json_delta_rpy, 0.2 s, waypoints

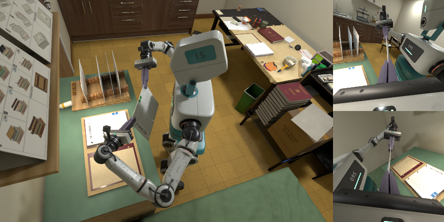R 321 -57 353, -7 89 -44, 88 -16 -46, 2. L 353 172 335, -32 -90 -30, -88 16 45, 2. Base. Camera 244 692 1151, -6 -59 -80, -99 -5 12

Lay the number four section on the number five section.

{"right": {"position": {"x": -0.4, "y": 0.3, "z": 0.1}, "rotation": {"roll": 0.1, "pitch": 0.5, "yaw": -0.3}, "grip": 0.00}, "left": {"position": {"x": -0.2, "y": -0.1, "z": 0.2}, "rotation": {"roll": -0.2, "pitch": -0.5, "yaw": 0.5}, "grip": 0.23}}
